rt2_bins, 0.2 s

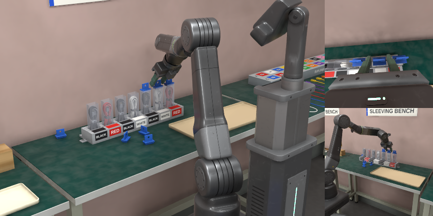R 657 -245 164, 64 1 -77, 1 -100 0, 46. Base. Camera -789 907 739, 73 -59 -35, -63 -77 -1

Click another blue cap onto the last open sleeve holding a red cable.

0 124 130 144 128 128 128 141 128 128 128
